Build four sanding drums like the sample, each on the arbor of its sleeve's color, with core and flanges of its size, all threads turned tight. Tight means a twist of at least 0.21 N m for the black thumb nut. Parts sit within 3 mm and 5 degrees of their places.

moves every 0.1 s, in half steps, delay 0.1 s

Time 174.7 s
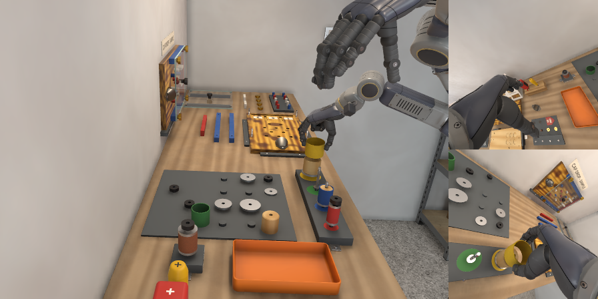C524 R573609510500600510411496546050t515514624i524580626m506579625r490540560l479539554e666587470 L547529378500600500597500524096t515512623i521394624m504394625r487393622l472396602e606521434

R502490507486500501500
Rr500501498l500501498
R503498500498500499500
hold
Rr500501499l500501499
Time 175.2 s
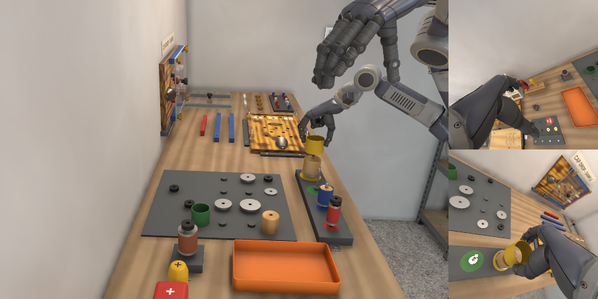C524 R573608511500600500411500546050t515514624i524580625m506579625r490541557l478540551e660590470 L547528378500600500597500524096t515512623i521394624m504394625r487393622l472396602e606521434

R504502498
R505518497506500502500
R507534495512498504500r499501499l500501500
R507532495510484503500
R504520498504470501500
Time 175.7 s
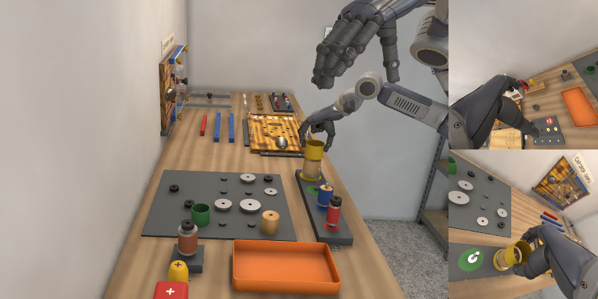C524 R574613510499600505410497544050t515514624i524580625m506579625r490542556l478542551e665587468 L547529378500600500597500524096t515512623i521394624m504394625r487393622l472396602e606521434

R503514500500464500500
R502514501499464502500
R503524500500470500500
R503532500500480500500
R501534498500490500500
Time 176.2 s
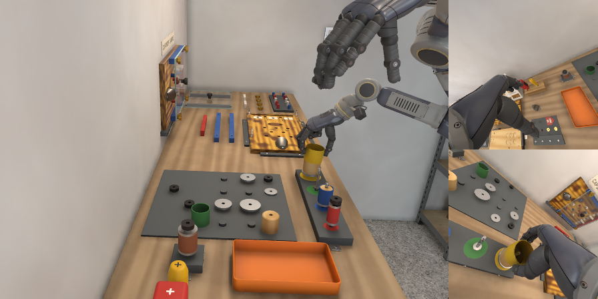C524 R574617511496600506401495516051t515513625i524579625m506579625r490543556l478542551e667587470 L548528378500600500597500524096t515512623i521394624m504394625r487393622l472396602e606521434

R501534498498496499500
R503532497
R504526498
R505522497
hold
